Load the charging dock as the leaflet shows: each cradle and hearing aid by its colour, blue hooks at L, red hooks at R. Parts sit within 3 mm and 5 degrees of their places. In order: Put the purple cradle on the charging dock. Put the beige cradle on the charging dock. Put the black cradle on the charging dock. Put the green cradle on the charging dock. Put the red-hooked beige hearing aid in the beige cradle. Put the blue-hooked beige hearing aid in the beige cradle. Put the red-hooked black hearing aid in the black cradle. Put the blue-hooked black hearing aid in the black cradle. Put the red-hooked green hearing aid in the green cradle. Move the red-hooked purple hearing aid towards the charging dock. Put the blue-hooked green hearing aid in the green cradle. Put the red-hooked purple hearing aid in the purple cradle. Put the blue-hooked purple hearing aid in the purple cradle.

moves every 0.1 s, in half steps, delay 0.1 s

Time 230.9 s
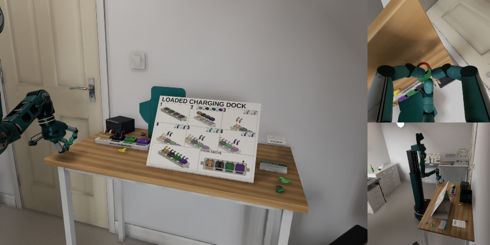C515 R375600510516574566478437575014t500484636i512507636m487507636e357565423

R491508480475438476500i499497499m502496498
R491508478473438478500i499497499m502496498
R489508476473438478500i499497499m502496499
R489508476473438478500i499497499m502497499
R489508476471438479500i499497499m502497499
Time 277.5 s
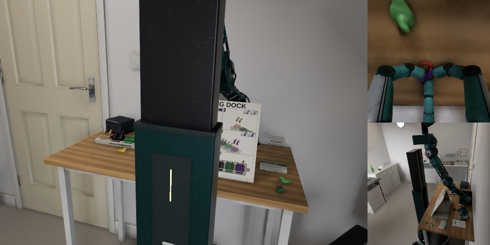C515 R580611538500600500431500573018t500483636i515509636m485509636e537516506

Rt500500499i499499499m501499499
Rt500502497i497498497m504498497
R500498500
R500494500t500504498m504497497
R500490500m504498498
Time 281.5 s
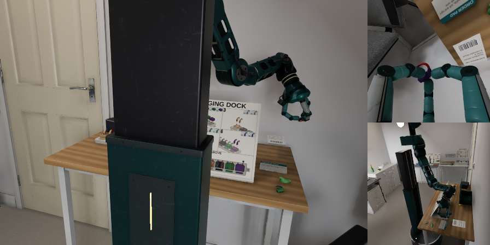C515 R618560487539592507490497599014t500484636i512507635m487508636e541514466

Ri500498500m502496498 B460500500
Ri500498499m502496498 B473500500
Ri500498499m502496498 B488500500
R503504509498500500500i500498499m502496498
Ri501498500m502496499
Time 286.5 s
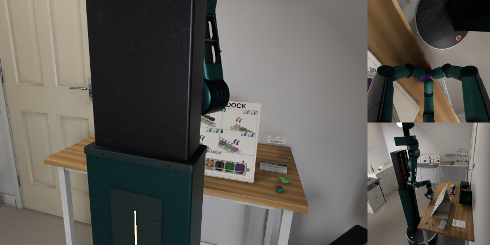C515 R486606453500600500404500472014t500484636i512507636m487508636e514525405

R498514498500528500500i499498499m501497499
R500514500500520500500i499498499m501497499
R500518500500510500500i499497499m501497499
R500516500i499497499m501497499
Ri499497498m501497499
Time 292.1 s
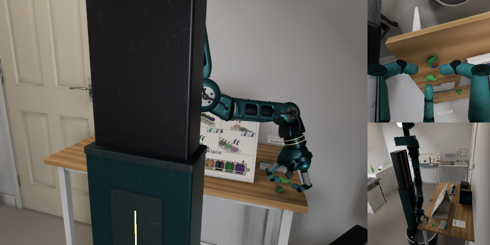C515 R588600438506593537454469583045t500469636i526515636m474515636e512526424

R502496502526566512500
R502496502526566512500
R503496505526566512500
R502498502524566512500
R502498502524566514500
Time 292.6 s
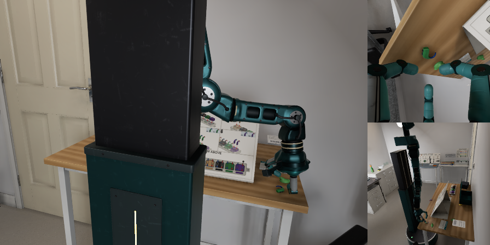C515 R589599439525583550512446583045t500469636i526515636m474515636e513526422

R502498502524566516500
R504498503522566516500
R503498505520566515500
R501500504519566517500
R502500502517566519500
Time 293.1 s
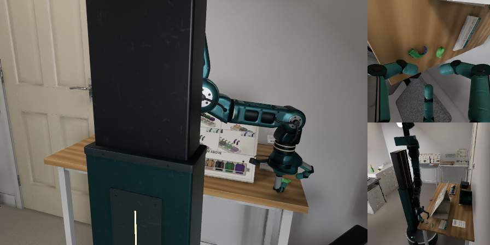C515 R590598439543578546558437552045t500469636i526515636m473515636e511527422

R502502502517568521500
R501502504517568521500
R501504504515566523500
R499506504512566524500
R499506504512566526500
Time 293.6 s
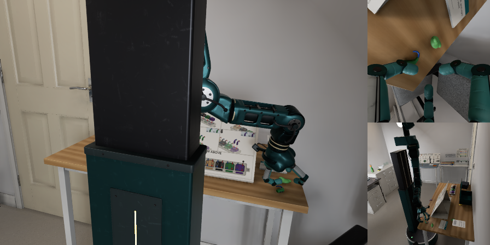C515 R591599440551582526586449492045t500469636i526515636m473515636e512527422

R497506504512566528500
R497506504510566528500
R495508503507564530500
R493508503509564532500
R491506503509564534500
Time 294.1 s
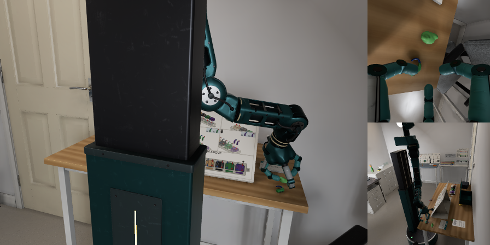C515 R589601441538592506574474438045t500469636i526515636m474515636e516526423

R489506504507560534500
R487506504507554534500
R487506504505548529500
R489504504504540525500
R489502504505532521500
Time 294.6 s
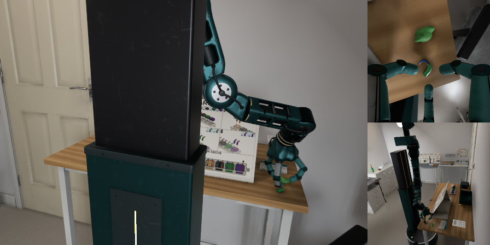C515 R586603441511599499538495408045t500469636i526515636m473515636e523524423

R491502503503524517500
R496500501501512508500
R500500500500504502500
R500500500
hold
R498502500
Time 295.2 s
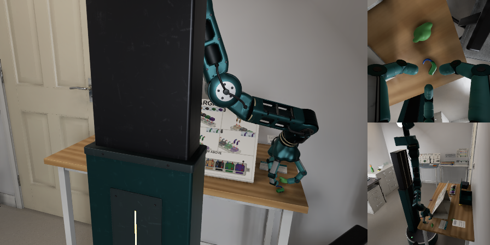C515 R584603442501600500524500403045t500469636i526515636m474515636e526523423

R498514498
R498524498
R500530498
R500528498
R502522498
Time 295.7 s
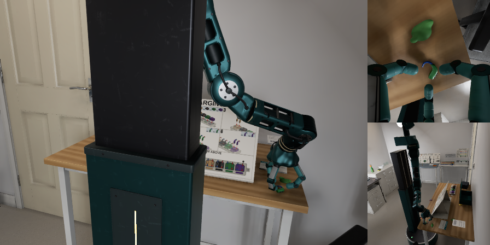C515 R584609442501600500524500403045t500469636i526515636m474515636e528522423

R500516500
hold
hold
R500500500
hold
hold
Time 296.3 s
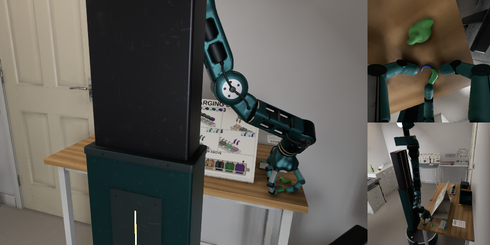C515 R584611442501600500524500403045t500469636i526515636m474515636e530521423

Ri498499500m502499500
Rt500503500i496498500m504498500
hold
Rt500506500i496498500m504498500
Ri496498500m504498500
Rt500504500i496498500m504498500
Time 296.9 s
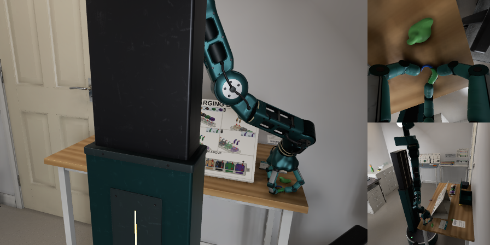C515 R584611442501600500524500403035t500474636i522513636m478513636e530521423

Rt500503500i496498500m504498500
Rt500499499i498499499m501499499
Rt500501498i496498497m503498498
Rm504498497
hold
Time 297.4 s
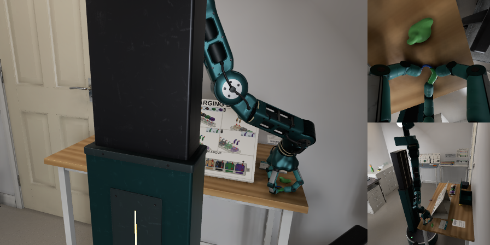C515 R584611442501600500524500403032t500475636i520512637m479512636e530521423

R500494500m503498499
R500488500i498499499m502499499
R500482500t500501500
R500476500500498500500
R500474500501490496500
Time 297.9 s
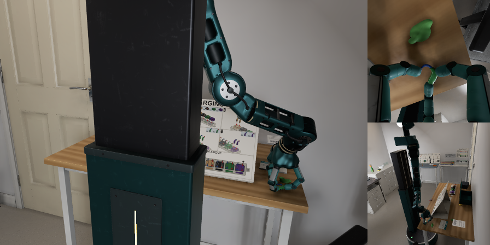C515 R584608442501600500524500403031t500475636i520512636m480512636e529522423

R502476498500478488500
R505484495500464476500
R505490493501452470500
R507494493500444465500
R505494495498440463500
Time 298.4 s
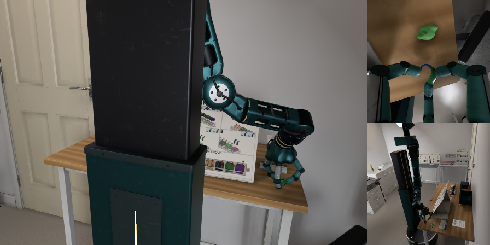C515 R585604441516599502547495412031t500475636i520512636m480512636e522524422

R501494496494440463500
R501494496492440464500
R498494498492440464500
R496494497489440466500
R494492497487438467500t500501499
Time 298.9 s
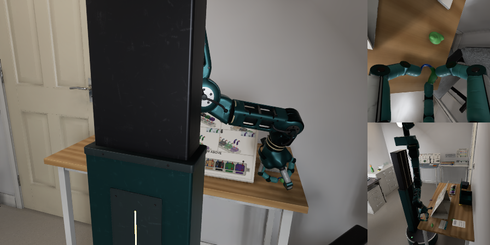C515 R586602440545588516582466455031t500475636i520512636m480512636e512526422

R494492497485438467500
R490492496483438469500t500502499i497498499
R488492496481438470500t500504499i496497499m504498499
R488492496478438472500
R487496496478438474500t500503498
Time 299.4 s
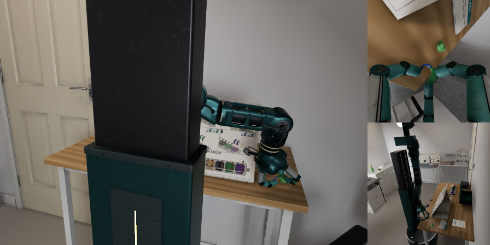C515 R584599439555577533579439510031t500476636i520511636m480512636e504528422

R485498495475438478500i496497498
R485498495473438479500
R483500495473438481500
R481504493473438481500
R481506493472438485500
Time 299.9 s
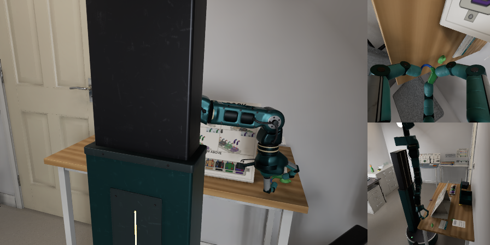C515 R581599438548576544549435558030t500476636i520511637m480511636e498528422

R481506495470436487500
R481506493469436489500
R479508492469438491500
R479508492469438493500
R477508494468438495500
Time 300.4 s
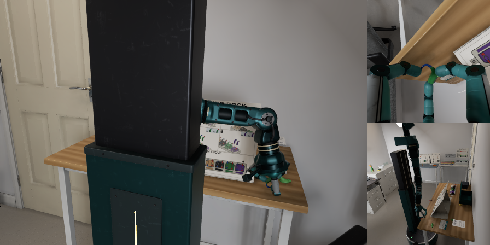C515 R574601436527585544493456589030t500476636i520511637m480511636e494528422

R477508494468438497500
R477508492468438497500
R477508490468438497500
R477508492468438497500
R477506492468440499500
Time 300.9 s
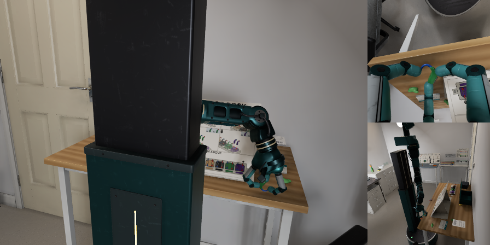C515 R568603434508596527441482579030t500476636i520511637m480511636e490528421

R477506492470446499500
R481506493476452500500
R485504495480458501500
R488502496482468499500
R490502496486476498500
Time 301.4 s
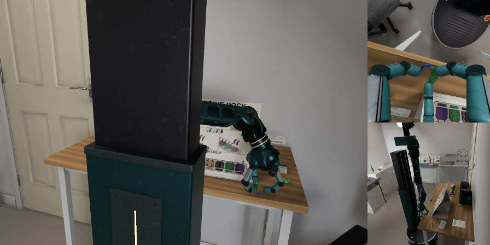C515 R562605431500600505412498547030t500476636i520511637m480511636e486527419

R494502497494486499500
hold
R500500500500500500500
hold
hold
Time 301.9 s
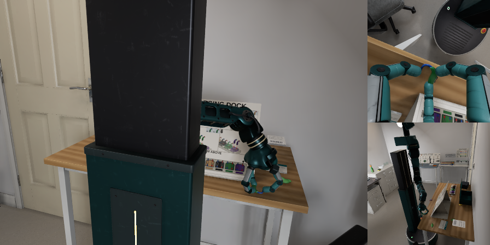C515 R561605431501600500408501539030t500476636i520511637m480511636e485527418

R499514504500504502500
R501526508500506502500
R501528506500506500500
R500524502
R500514500500500500500
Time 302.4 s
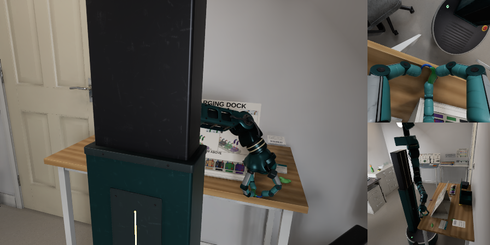C515 R561610432500600500410500543030t500476636i520511637m480511636e488527418

hold
hold
Rt500502499i497498498m503498498
Rt500501500i499499500m501499500
Rt500499500i501500500m499500500
Rt500498500i501501500m499501500
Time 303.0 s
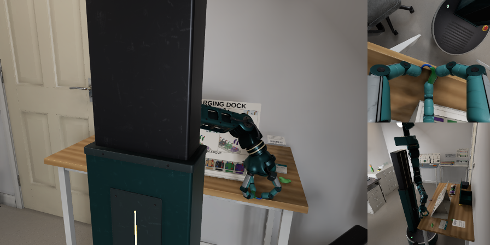C515 R561611432500600500409500542031t500475636i520512637m480512636e488527419

Rt500497500i502501500m498501500
Rt500497500i502501500m498501500
Rt500496500i505503500m495503500
hold
hold
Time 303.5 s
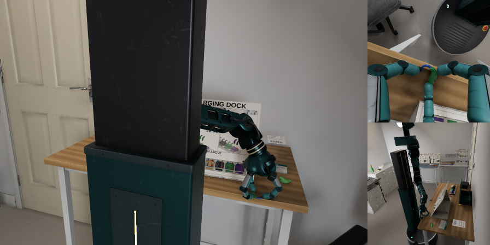C515 R561611432500600500409500542039t500471636i524514637m476514637e488527419

hold
R500498500
R500486500500502500500
R500474500502508500500
R498474498510522500500
R497484493516538501500
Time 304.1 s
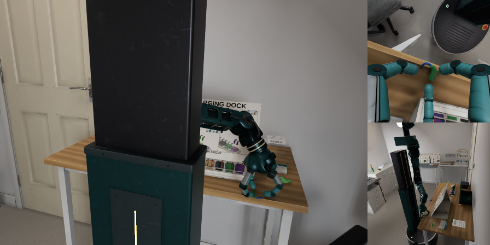C515 R562608432500600501410500544044t500470636i526515637m474515637e487527418

R497488493522552502500
R497488493526562500500
R495488493528568501500
R497490493528568501500
R497492493526570500500
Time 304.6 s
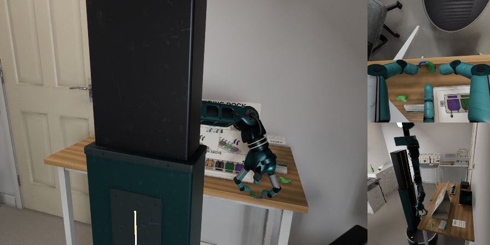C515 R561604431506598521441486580044t500470636i526515637m474515637e485527419

R497492493526570502500
R495494495528570505500
R495494495528570505500
R497496495526570504500
R497496495524572504500
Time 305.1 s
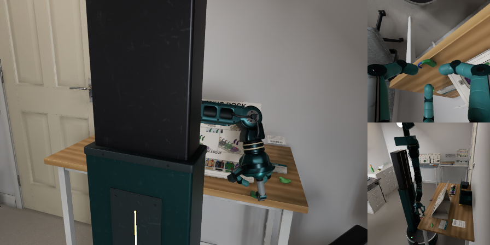C515 R560602430524590536500463593044t500470636i526515637m474515637e483527421

R497496495525572506500
R494498497525570508500
R496498497525570510500
R497498495525570510500
R497498495525570510500
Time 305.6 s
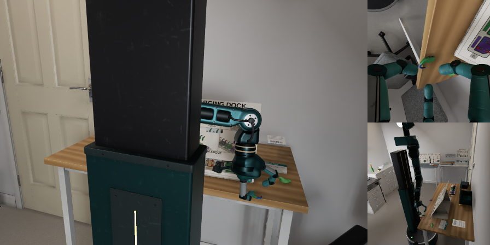C515 R559601429543584533557446562044t500470636i526515637m474515637e481527422

R496500497524570512500
R496500497526570514500
R498502498526570514500
R499502496526570516500
R499502496525568518500
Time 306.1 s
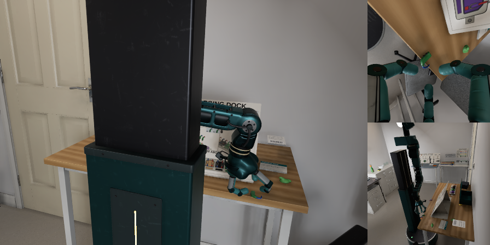C515 R559601428551583523584446508044t500470636i526515637m474515637e481526424

R500504498527568519500
R500504498527568521500
R500504498529566523500
R500504498529566523500
R502504498528566525500
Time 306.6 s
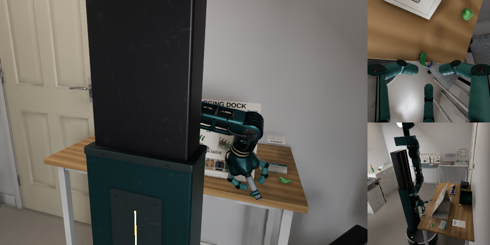C515 R559602427546588511573470438044t500470636i526515637m474515637e484527425

R500506498530564525500
R500504498530564525500
R500504498530562527500
R502504498532562530500
R500506498534562530500
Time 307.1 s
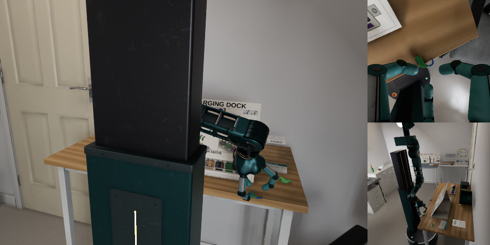C515 R558604426531594513526504404044t500470636i526515637m474515637e488527425

R500506500536560530500
R500504500536558530500
R500504500535558532500
R500506500535558532500
R500506502537556532500
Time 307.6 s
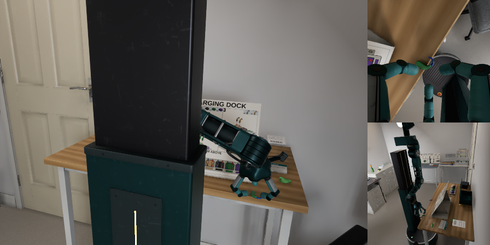C515 R558605427516594531467535412044t500470636i526515637m474515637e493528424

R499504504539556533500
R499504504539554533500
R499504504538550531500
R500504502532544526500
R500504500529536523500
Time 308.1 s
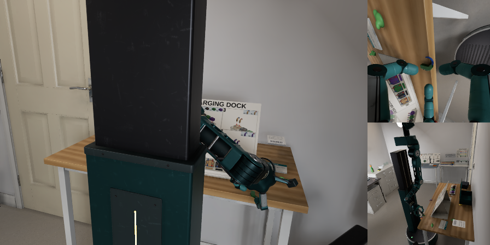C515 R558606428512581557421542456044t500470636i526515637m474515637e496528422

R500504502523528518500
R502502502518522513500
R500500500509514508500
R500500500
hold
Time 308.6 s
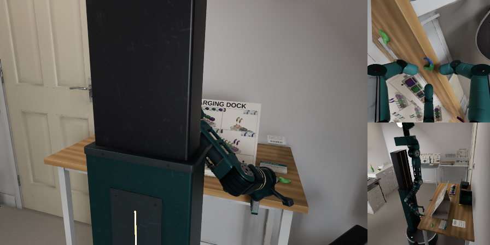C515 R558606429516570569408535485044t500470636i526515637m474515637e497528421

hold
R500506502500496500500i497499500m503499500
R501512504500494500500t500506501i496497500m504497500
R503516509500494500500
R502518511t500505500i496497500m504497500
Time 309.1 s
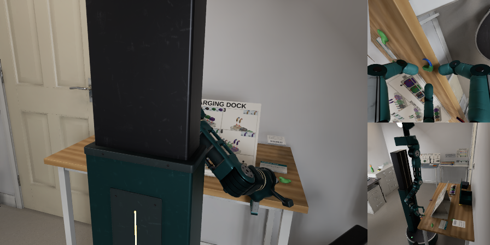C515 R558607430515571569408535484041t500471636i524514637m476514637e498528420

R502518511500498500500t500503500i496497500m504497500
R501514508t500503500i496498500m504497500
R501506504t500503500
Rt500499500i499500500m501500500
R500500500t500501498i496498498m503498498
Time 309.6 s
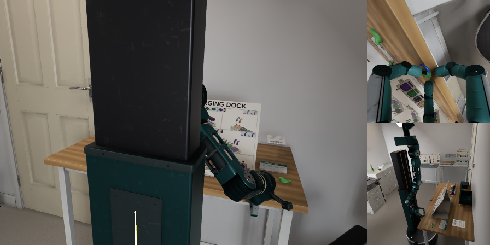C515 R559611432513571570408535482027t500478637i519511637m482511637e501528418

Rt500501500i499500500m501500500
Rt500502499i498499499m502499499
Rt500501501i499499501m501499501
Rt500505501i496498501m504498501
hold
Rt500505500i496498500m504497500
Rt500505500i495497500m505497500
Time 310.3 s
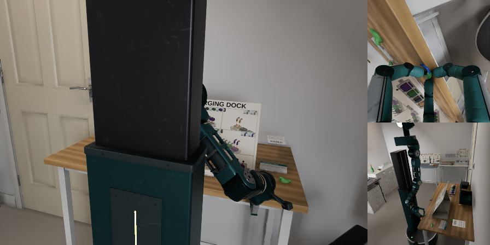C515 R559611432513571570408535482018t500482637i514508637m486508637e501528418

Rt500500499i495497500m501500500
Rt500501499i499499499m502499498
Rt500502497i497498496m505497495
Rt500504497
Rt500503498i498499498m504497497
